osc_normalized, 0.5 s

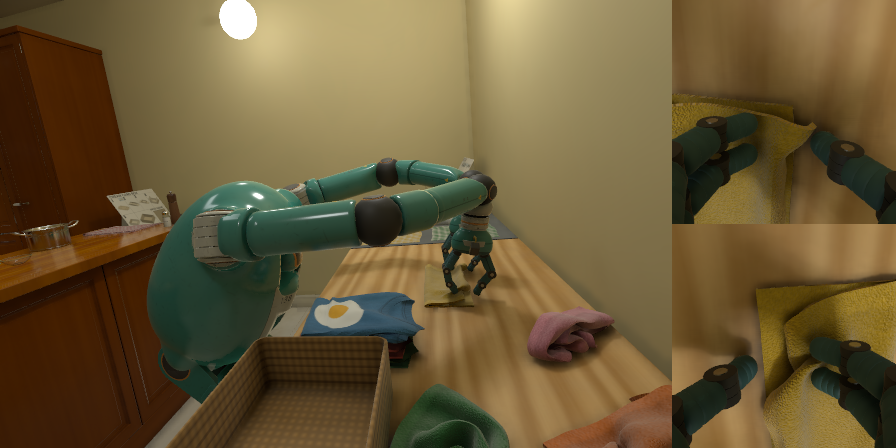R 590 -23 810, -17 1 -98, -98 0 17, 35, tips 0 -27 145, 12 25 146, -12 26 147. L 597 157 807, -18 0 -98, 98 -1 -18, 35, tips 0 27 145, 12 -26 147, -12 -25 147. Base. Camera 512 -887 1156, -24 95 -18, 97 22 -12

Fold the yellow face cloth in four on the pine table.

[0.010, -0.005, -0.002, 0.000, 0.000, 0.000, 0.44, 0.000, 0.000, 0.000, 0.000, 0.000, 0.000, 0.000, 0.000, 0.000, 0.008, 0.004, 0.001, 0.000, 0.000, 0.000, 0.45, 0.000, 0.000, 0.000, 0.000, 0.000, 0.000, 0.000, 0.000, 0.000, 0.000, 0.000, 0.000]
